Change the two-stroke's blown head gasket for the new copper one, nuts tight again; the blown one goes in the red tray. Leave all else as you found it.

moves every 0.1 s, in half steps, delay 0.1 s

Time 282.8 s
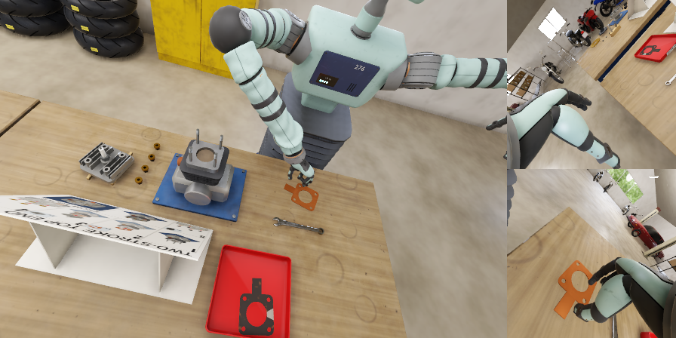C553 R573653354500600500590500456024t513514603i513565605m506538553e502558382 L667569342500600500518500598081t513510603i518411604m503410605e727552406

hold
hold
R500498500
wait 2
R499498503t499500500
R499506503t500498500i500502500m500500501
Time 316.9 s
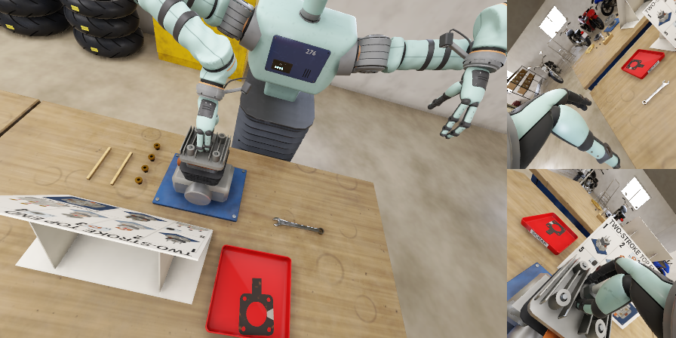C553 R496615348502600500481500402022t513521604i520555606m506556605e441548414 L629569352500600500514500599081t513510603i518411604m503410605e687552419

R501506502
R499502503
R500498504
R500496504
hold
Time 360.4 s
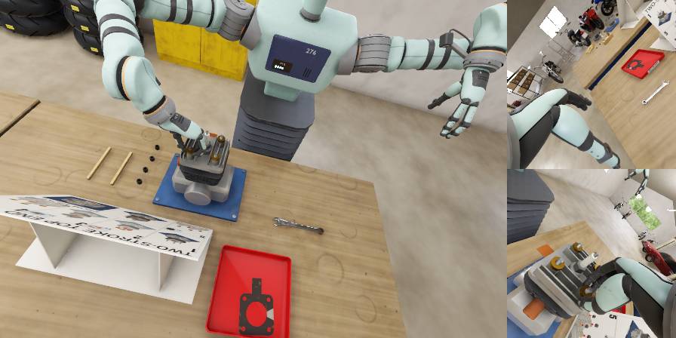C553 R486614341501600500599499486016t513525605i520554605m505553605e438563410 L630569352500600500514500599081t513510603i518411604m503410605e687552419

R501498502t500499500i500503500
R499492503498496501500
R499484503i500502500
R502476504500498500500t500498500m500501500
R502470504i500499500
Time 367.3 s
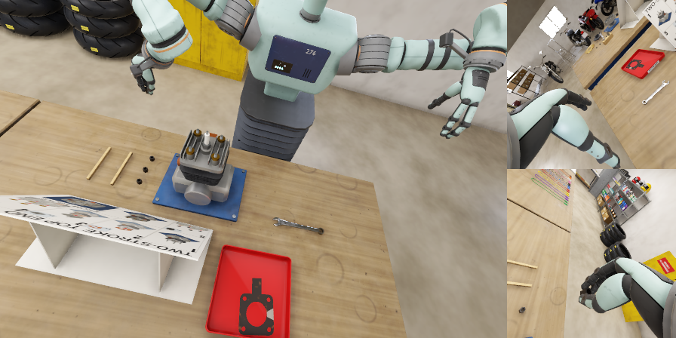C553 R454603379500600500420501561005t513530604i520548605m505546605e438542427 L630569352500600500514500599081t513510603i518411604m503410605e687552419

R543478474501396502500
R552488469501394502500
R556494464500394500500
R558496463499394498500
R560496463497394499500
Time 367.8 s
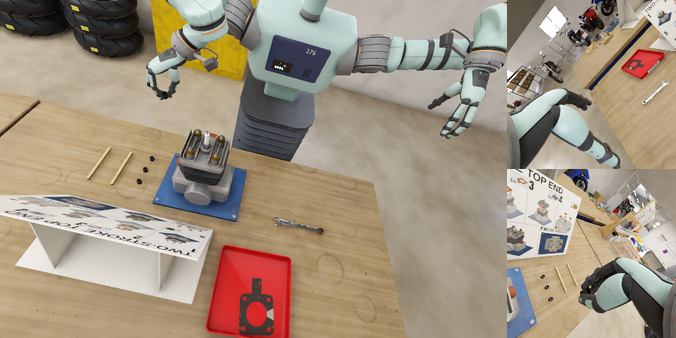C553 R468599370498600501407498463005t513530604i520548605m505546605e439538430 L630569352500600500514500599081t513510603i518411604m503410605e687552419

R560498463497394499500
R559498465499396498500
R555498467498402496500
R546500471498416495500e491512510
R535502476496434495500
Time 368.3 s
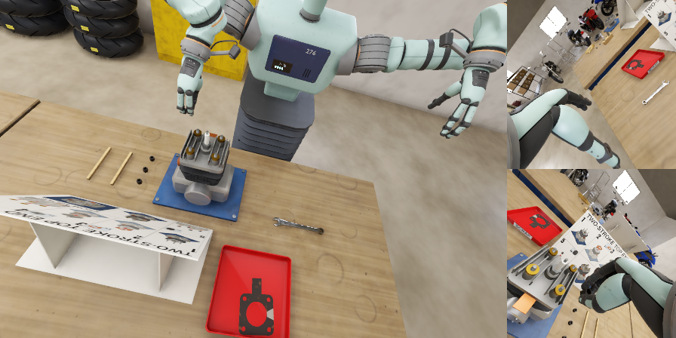C553 R484599360498600498480498402005t513530604i520548605m505546605e436543434 L629569352500600500514500599081t513510603i518411604m503410605e687552419

R522518486497460497500
R508536494497482497500
R502538499497494497500
R499528503
R500514504
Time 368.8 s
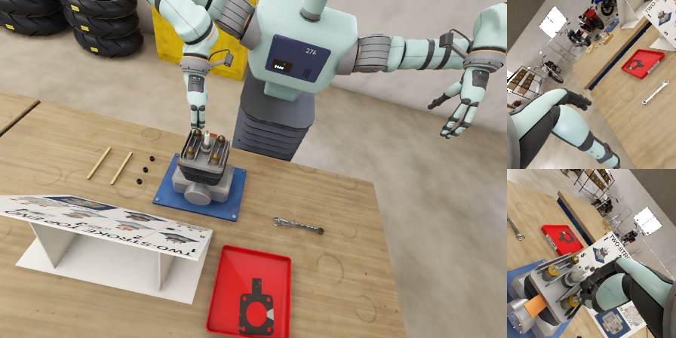C553 R489607357500600495506495400005t513530604i520548605m505546605e434546433 L629569352500600500514500599081t513510603i518411604m503410605e687552419

R499502503499500498500
R499498503
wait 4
R499498503
hold
hold
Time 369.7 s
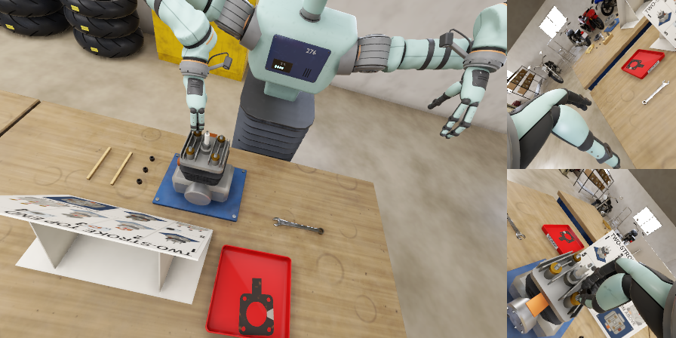C553 R488608357501600495506495400005t513530604i520548605m505546605e434547433 L629569352500600500514500599081t513510603i518411604m503410605e687552419

R499500503
R499502503
R499504503
R501504502
R501504502
R501506502
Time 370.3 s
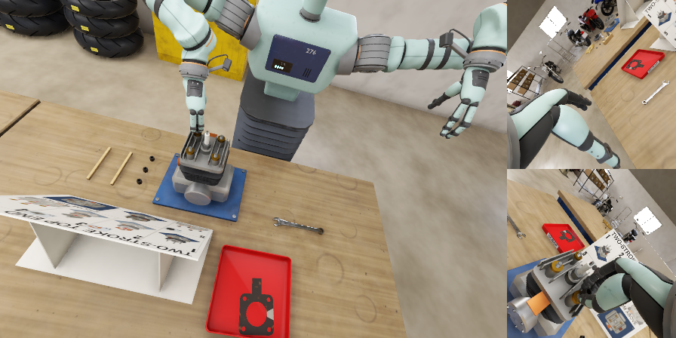C553 R488609357501600495506495400005t513530604i520548605m505546605e434547432 L629569352500600500514500599081t513510603i518411604m503410605e687552419

R499506503
R499504503
R501502502
R500502500500502500500
R500502500500516500500
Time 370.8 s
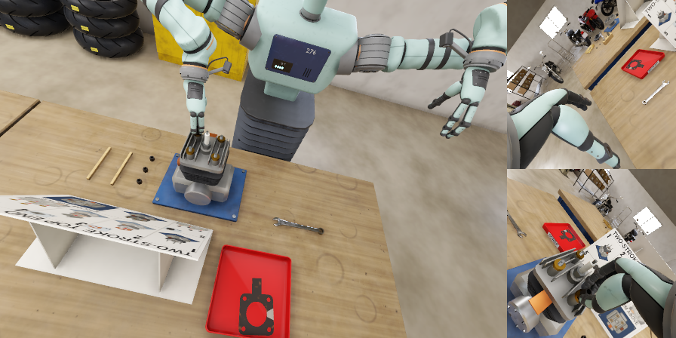C553 R488611357501600495506495400005t513529604i520547605m505546605e434547432 L629569352500600500514500599081t513510603i518411604m503410605e687552419

R500500500503532501500
R500500500504548500500
R500500500506564499500e534472443
R500502500505584498500
R500500500504598498500
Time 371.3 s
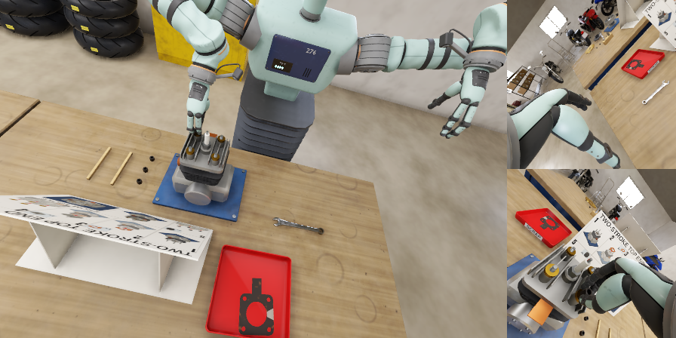C553 R489611357500600498471498404005t513529604i520547605m505546605e439544423 L629569352500600500514500599081t513510603i518411604m503410605e687552419

R500500500502604499500
R498500501500606500500
R498500501500606500500
R499500503502604499500
R499500503501604497500t503512497i499496499m500495498
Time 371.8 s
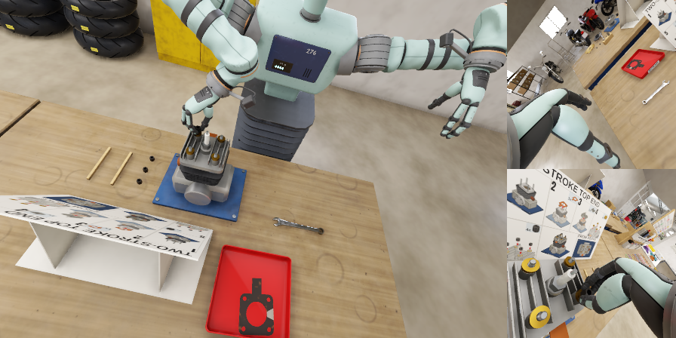C553 R489611357501600500404501471005t512529604i520546605m505546605e455538404 L630569352500600500514500599081t513510603i518411604m503410605e687552419

R499502503498604496500
R499500503498604496500
R499500503498604496500
R499502503499606498500
R499502503499606498500
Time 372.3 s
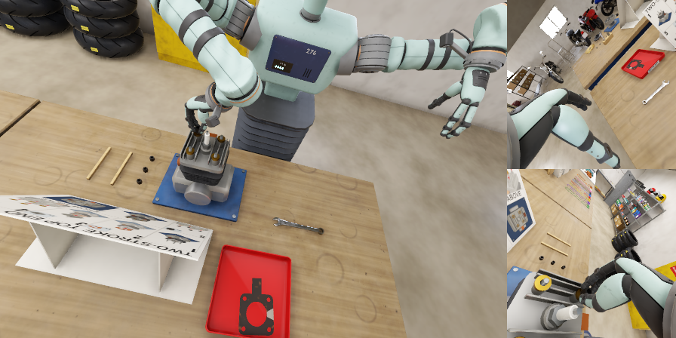C553 R489611357503600497424504565004t513530604i521548606m505546605e460544395 L630569352500600500514500599081t513510603i518411604m503410605e687552419

R499502503502604499500t501510496i498494497
R498502501504604500500
R498502501504606500500
R499500503504604498500
R499500503504604498500
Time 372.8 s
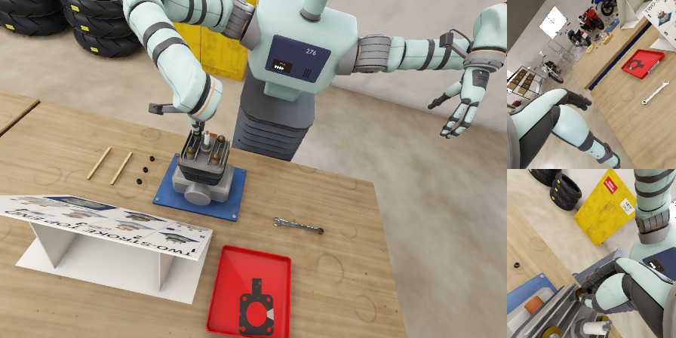C553 R489611357499600498524502597004t514530604i520548605m505546605e449559397 L630569352500600500514500599081t513510603i518411604m503410605e687552419

R498500501503606497500
R499500503502606495500
R499500503502604495500
R499500503501604493500t500511497i499495499m500497499e453508577
R499500503500606491500
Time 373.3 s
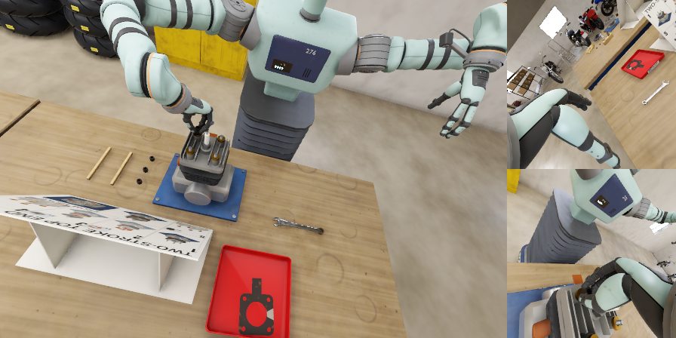C553 R488611357500600500591500542004t514529604i520548605m505545605e438567410 L629569352500600500514500599081t513510603i518411604m503410605e687552419

R497500503500606489500
R499500503497604488500
R499502503496602491500m500495498
R502502504497596493500
R503500503498562495500
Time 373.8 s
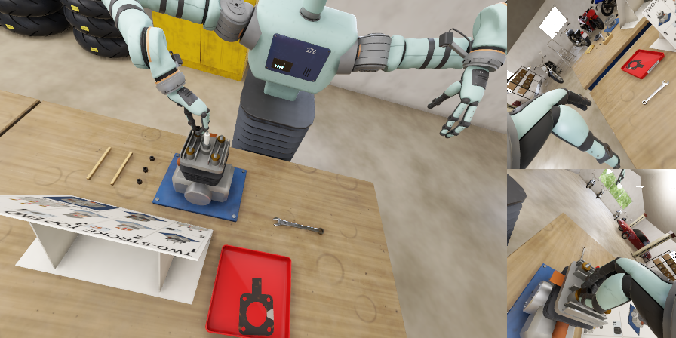C553 R488611357506600496584493447004t514530604i521548606m505546605e429564432 L629569353500600500514500599081t513510603i518411604m503410605e687552419

R503500501498522496500
hold
hold
R501498502494500496500
R501496502490498493500t500507497i498497498m500498498
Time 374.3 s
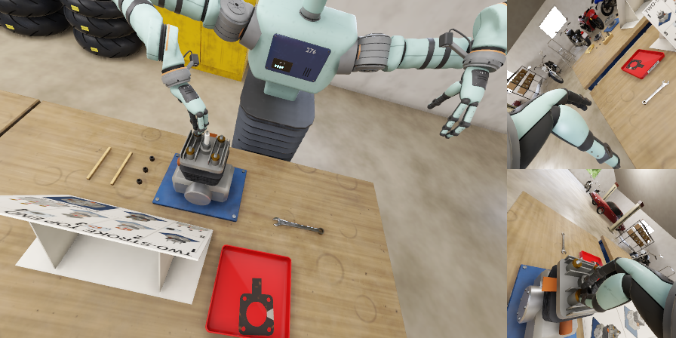C553 R488611357507599493566490426004t513530604i521548606m504546605e428561437 L629569352500600500514500599081t513510603i518411604m503410605e687552419

R501496502490498491500t500500499i499503499m501505499
R499498503490496491500t499494500i500507500m501510500
R499498503493484494500t499493500i500508500m501510500
R500498500500470500500t499493500i500507500m500508500
R499498498505440507500t500496500i500503500m500503500
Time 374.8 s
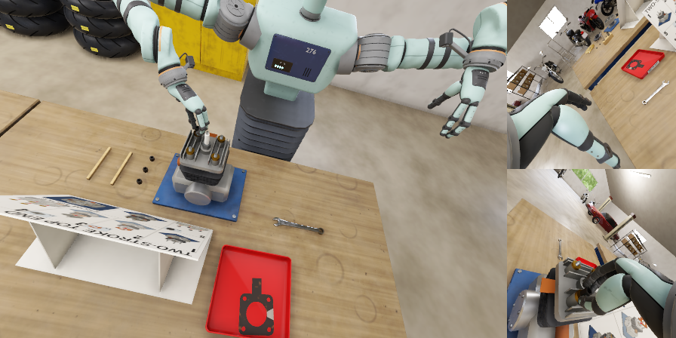C553 R488611357514598486570480431016t513525604i520554605m505554605e428562440 L629569352500600500514500599081t513510603i518411604m503410605e687552419

R501496497507410510500
R504496498504394514500
R504496500504390518500e535516391
R504496500500390520500t500501500
R505496502496390517500
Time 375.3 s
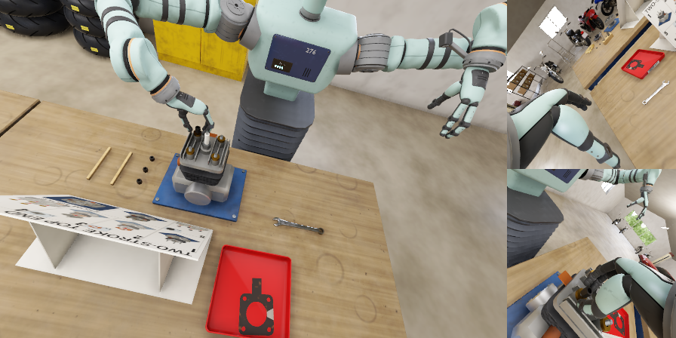C553 R488611357509600500599491505023t513521604i520557605m505557605e432568420 L629569352500600500514500599081t513510603i518411604m503410605e687552419

R503496503497390512500
R502496504497390508500
R502496504496390506500
R501496502496390506500e562444451
R501496502495390504500
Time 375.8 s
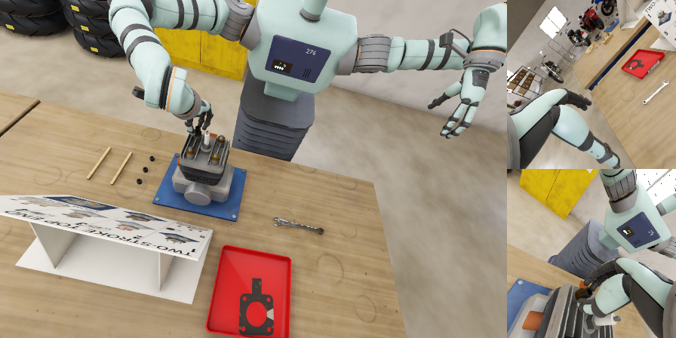C553 R489611357501600499544500590022t513522604i520557605m505557605e447562399 L629569352500600500514500599081t513510603i518411604m503410605e687552419

R499496503493390503500
R497496503495390502500
R495496504496390502500
R496496502497390503500
R498496501500390504500
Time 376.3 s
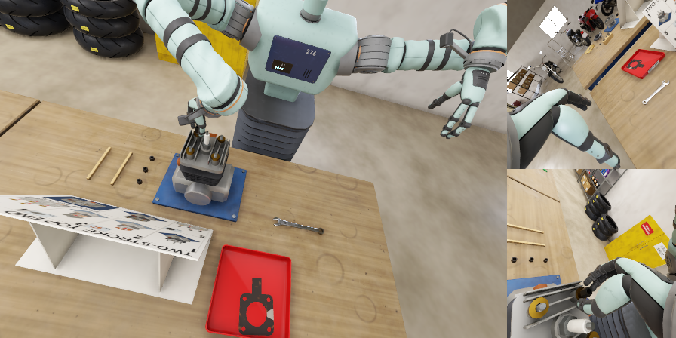C553 R489611357504600496435505576022t513522604i520557605m505557605e459545395 L630569352500600500514500599081t513510603i518411604m503410605e687553419

R498496501502390505500
R498496501501390506500
R499498503500392504500
R499498503499392503500
R499496503499392503500
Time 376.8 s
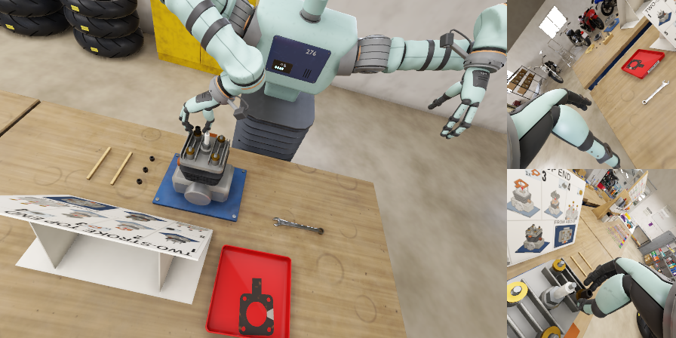C553 R489611357501600500402501479022t513522604i520557605m505557605e455538404 L630569352500600500514500599081t513510603i518411604m503410605e687553419

R498498505499392503500
R499498503496392502500
R499496503495398502500
R497496503494434501500
R496498502497478499500
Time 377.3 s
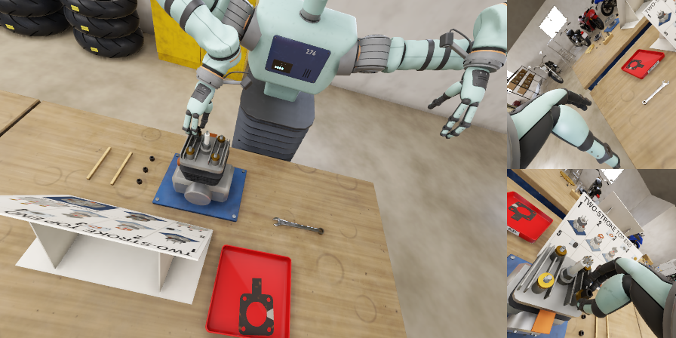C553 R489611357498600498459497409022t513522604i520557605m505557605e441542420 L629569352500600500514500599081t513510603i518411604m503410605e687553419

hold
hold
R501496502t500501500i500498500m500498500
Rt500504500i500495500m500496500
R499496503501500497500m500496500
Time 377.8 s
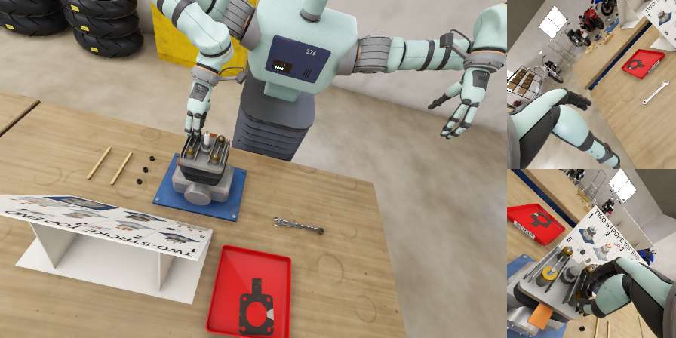C553 R489611357498600496468496405021t513522604i520557605m505557605e439543423 L630569352500600500514500599081t513510603i518411604m503410605e687552419

R499498503501502497500i500495500m500496500
R499498503502502499500t500503500i500495500m500496500
R501498502502504499500t500503500i500495500m500496500
R500496500502514499500t500503500i500495500m500496500
R498498501502532499500t500499500i499494500
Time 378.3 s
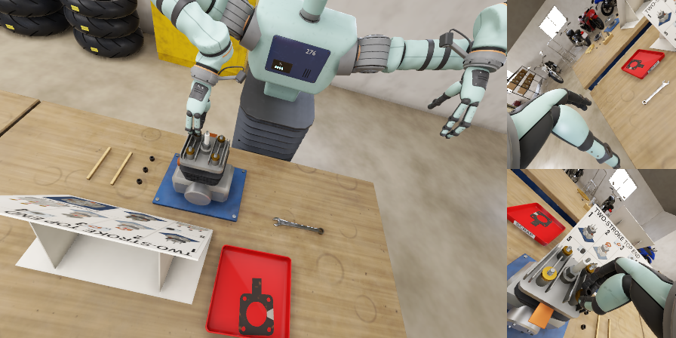C553 R489611357500600498467498406010t513527604i521549605m505551605e439543423 L629569352500600500514500599081t513510603i518411604m503410605e687552419

R499498503502566499500t500502500i499499500m500499500
R501498502504596498500t501507498i499498498m500499499
R500498500502608499500t502511497i498496497m500497498
R501498502500610500500i499495497
R499498503501610497500t503511497i499494499m500496499
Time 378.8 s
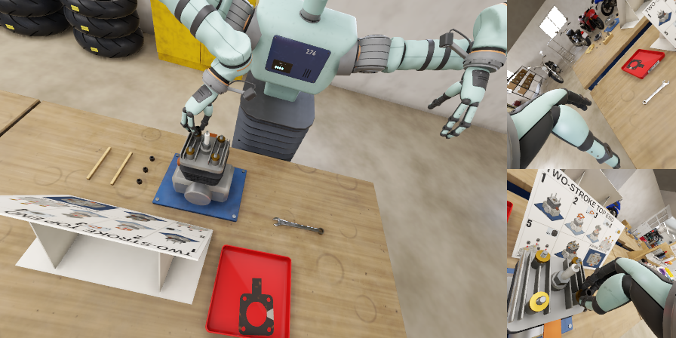C553 R489611357501600500409501458007t512528604i520548605m505548605e454539404 L630569352500600500514500599081t513510603i518411604m503410605e687552419

R499496503501612497500i499494498
R499498503500612496500i498493498
R499498503498610495500m499496498
R499498503498610496500
R499498503499610498500
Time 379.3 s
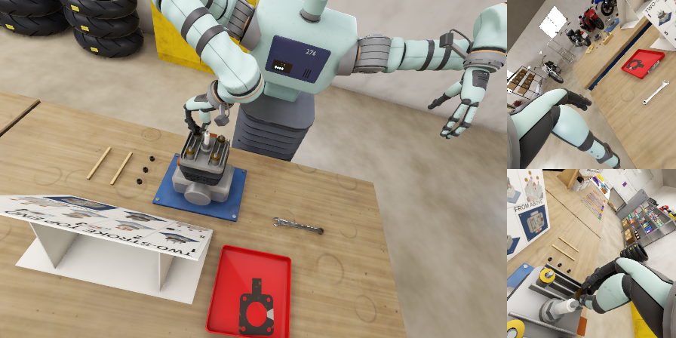C553 R489611357504600498414504551007t512529604i520548606m505549605e460543396 L629569352500600500514500599081t513510603i518411604m503410605e687552419

R499498503500610500500
R501498502503610501500
R501498502504610500500
R501498502505610498500
R501498502505610498500
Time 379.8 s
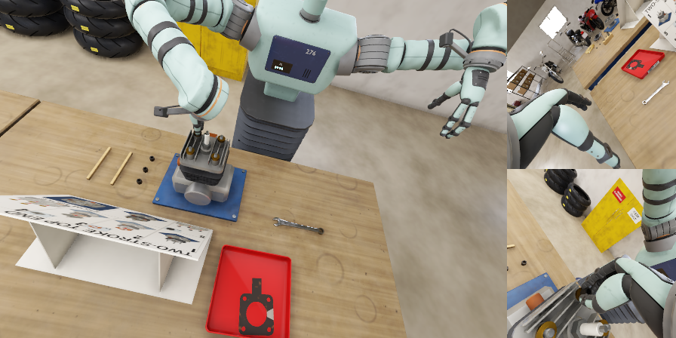C553 R489611357500600498514502599006t513529604i520549606m505548604e451559396 L629569352500600500514500599081t513510603i518411604m503410605e687553419

R499498503504610498500
R499498503501610497500
R499498503503610497500t501509497i498491497m500499500
R499498503501610493500
R499498503500610491500e455498587
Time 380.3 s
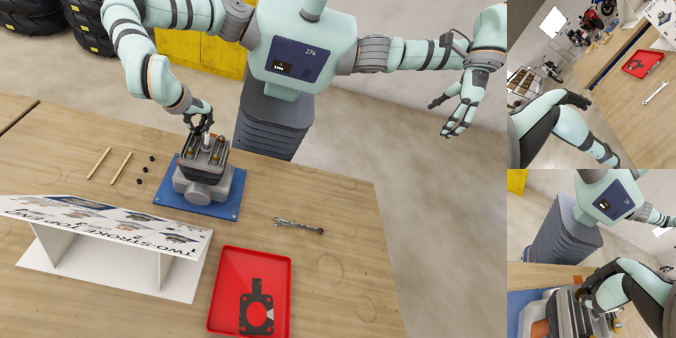C553 R488611357501600501589499545006t513529604i520549606m505547604e438568409 L629569352500600500514500599081t513510603i518411604m503410605e687553419

R499498503500612489500
R500498504498610490500
R500498504497602493500
R502500504496594495500
R502498504497566497500
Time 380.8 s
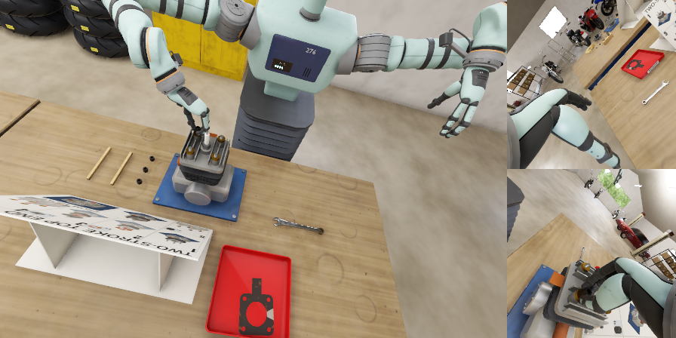C553 R488611357507600496584492446006t512529604i520548606m505548605e429564433 L629569353500600500514500599081t513510603i518411604m503410605e687552419

R503496501497528497500
hold
Rt503509497i499493497
R501498502500500500500
R501498502497500499500t501505499i499497499
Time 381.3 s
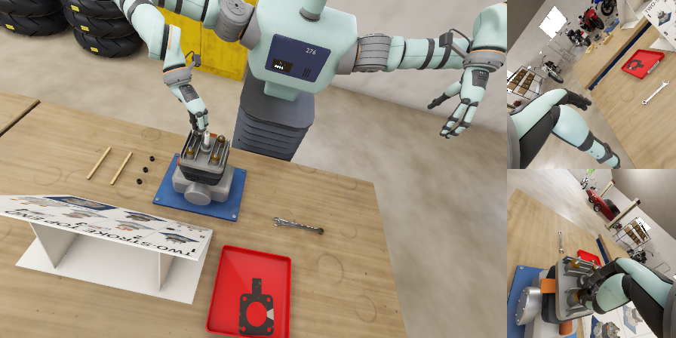C553 R488611357507599492563489423006t511529604i520547606m505547605e428562437 L629569352500600500514500599081t513510603i518411604m503410605e687552419

R501496502493498494500t499500500i499500500m500501500
R500496504490496491500t500499500i499501500
R500498504490496491500t500499500i500502500m500502500
R499500503493490494500t500498500i500502500m500503500
R499500503497478497500t501497500i500503500m500504500
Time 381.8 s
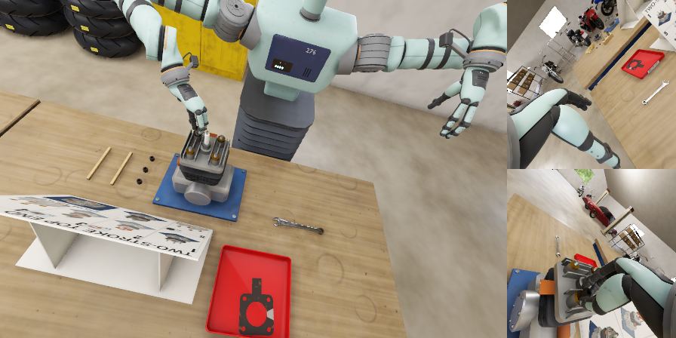C553 R488611357513598486564481425010t511527604i520549606m505549605e428561441 L629569352500600500514500599081t513510603i518411604m503410605e687552419

R498498501502454504500t501494500i500508500m500507500
R499498498504426509500t501496500i500506499
R503498497505408511500t501498500
R504496498505398515500t501500500i500501500
R504496500504392518500m501501500
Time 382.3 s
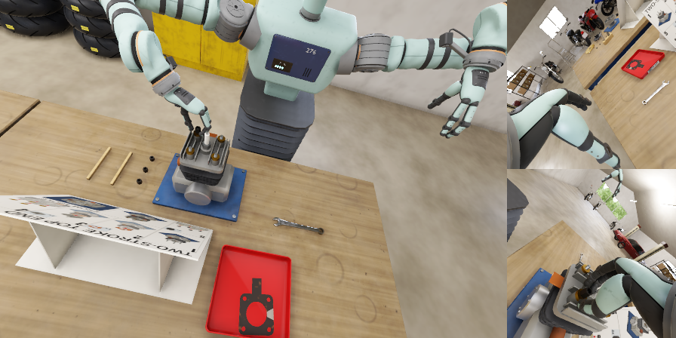C553 R488612357514599494594485469022t512522604i520556605m505556605e429567430 L629569352500600500514500599081t513510603i518411604m503410605e687552419

R505496502499390518500e547500394
R505494502496390515500
R503494503497392512500
R501496502495392509500
R501498502496392506500
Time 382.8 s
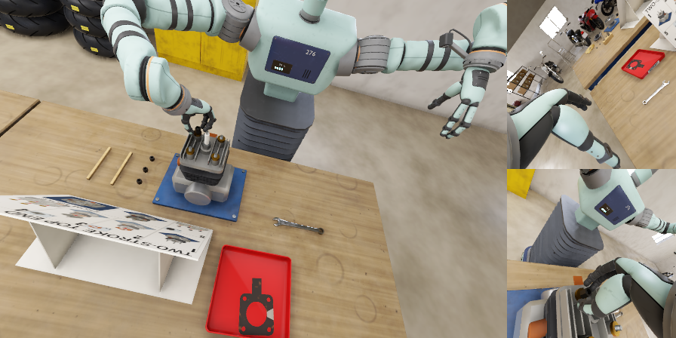C553 R489611357503600500575498566022t512522604i520556606m506557605e441567405 L629569352500600500514500599081t513510603i518411604m503410605e687553419

R500496504496392506500e560442454
R500496504493390505500
R499496503493390503500
R497496503493392503500
R496496502495390502500
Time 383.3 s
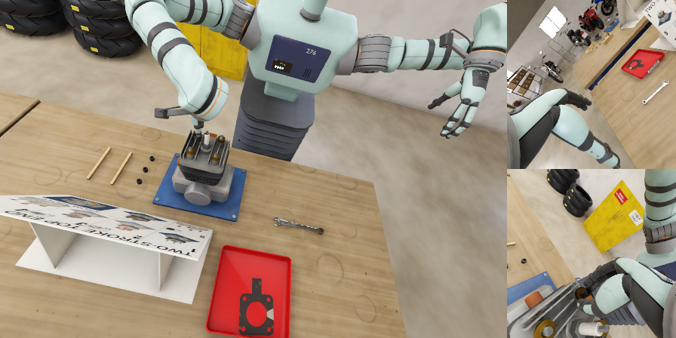C553 R489611357503600497480504598022t512522604i520556606m506557605e455553394 L630569352500600500514500599081t513510603i518411604m503410605e687552419

R496496502499390503500
R498496501500392504500
R498496501501392506500
R499498503501392506500
R499498503500392504500
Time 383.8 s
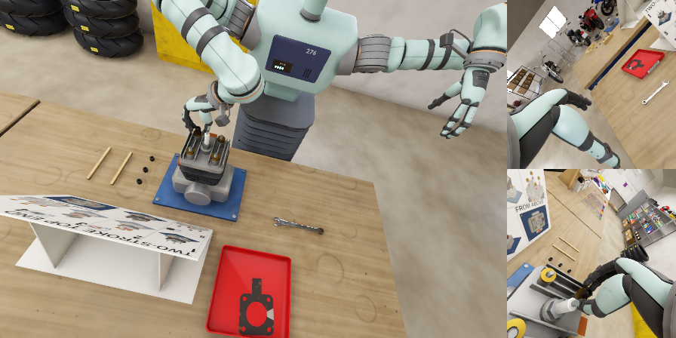C553 R489611357503600499405503530022t512522604i520556606m506557605e460541397 L630569352500600500514500599081t513510603i518411604m503410605e687552419

R499496503500394504500
R499496503499394503500
R499498503498392501500
R497498503496392502500
R497498503493394503500
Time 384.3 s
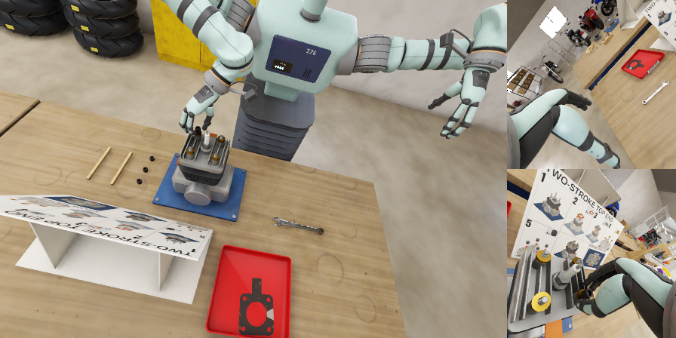C553 R489611357499600500427500432022t512522604i520556606m506557605e448539411 L630569352500600500514500599081t513510603i518411604m503410605e687552419

R498498505488394503500
R497496503486410502500
R495496504490454498500
R496498502
R500498500499500498500
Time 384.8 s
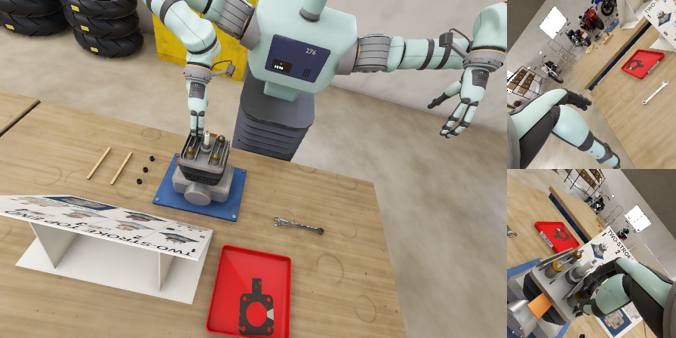C553 R489611358500599490501490401022t512522604i520556606m506557605e434548432 L629569353500600500514500599081t513510603i518411604m503410605e687552419

hold
hold
R497498503502494499500t500504500i500495500m500496500
R496498502504490498500t500505500i500494500
R498498501504494500500i500494500m500496500
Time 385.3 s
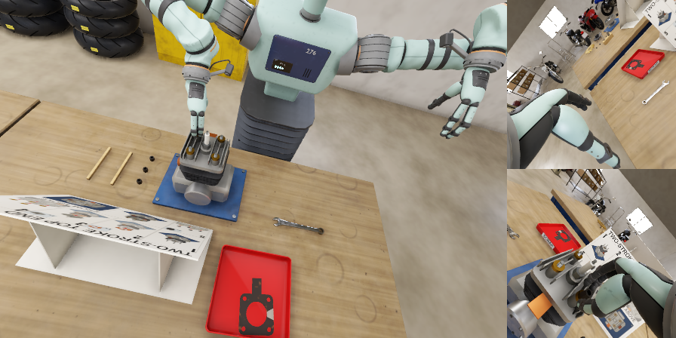C553 R489611357501600491504491401018t513523604i520554606m506555605e434548433 L629569352500600500514500599081t513510603i518411604m503410605e687552419

R501498502504498500500t500504500i500494499m500495500
R503496501504500500500t500504500i500494499
R501496502504504500500t500504500i500499500m500495500
R498496501504516500500t500499500m500495500
R498498501504532500500t501503499i500498499m500499499
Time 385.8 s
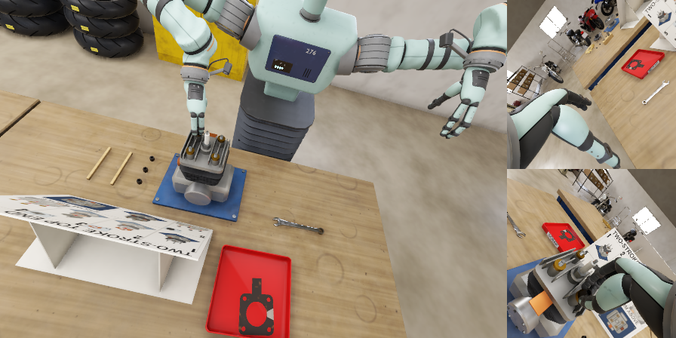C553 R489611357501600495505495400009t512527605i520548605m506550605e434548432 L629569352500600500514500599081t513510603i518411604m503410605e687552419

R501498502504564500500t501508497i499495498m499498498
R501498502506594499500t501509497e550464419
R502496499504608498500t501509497i499494498
R502496499502612499500t503509497m500498499
R500496500503610501500t503510497
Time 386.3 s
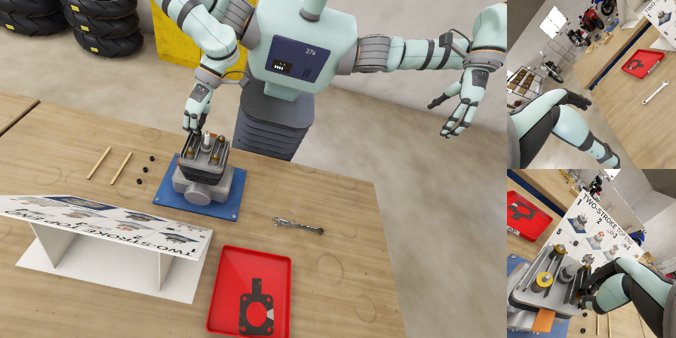C553 R488611357501600500432501426006t511529604i520548605m505548604e447540411 L630569352500600500514500599081t513510603i518411604m503410605e687552419

R500496500503610501500t504510497
R500496500500610500500i498495498
R498496501499610498500
R498496501498610496500
R499496503498610495500
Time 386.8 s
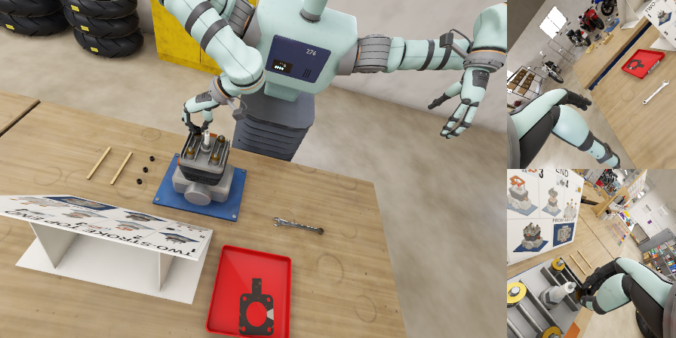C553 R489611357502600500403502523006t510529604i520548605m505548604e460542397 L630569352500600500514500599081t513510603i518411604m503410605e687552419

R499498503498610496500
R499498503499610498500
R499496503500610500500t505509498i499493498
R498496501503610501500
R498498501504610500500
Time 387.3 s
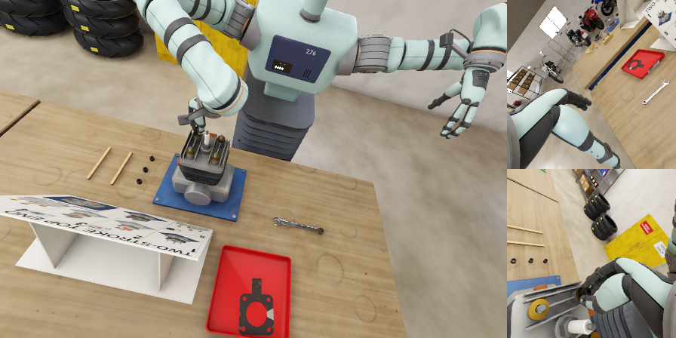C553 R489611357502600496463504593006t511529604i520549605m505548604e457550394 L630569352500600500514500599081t513510603i518411604m503410605e687552419

R498498501505610498500
R499498503505612496500
R497498503503612497500
R497498503503610497500
R497498503503610497500
